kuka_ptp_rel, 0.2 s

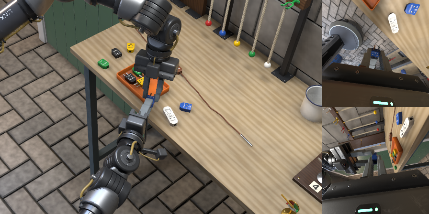R joints 66 -14 -78 61 -5 1 -29, 573 352 118, 26 97 0, 0 0 -100, 12. L joints -53 145 41 74 -66 50 21, 580 380 131, -7 -26 -96, 97 -26 0, 24. Torso joints 575. Camera 580 -579 1163, 2 66 -75, 100 5 7

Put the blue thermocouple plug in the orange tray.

R: PTP_REL {A1 0.13, A2 0.00, A3 -0.01, A4 -0.26, A5 -0.20, A6 0.31, A7 0.06}
R: GRIP(22.8)
L: GRIP(0.0)
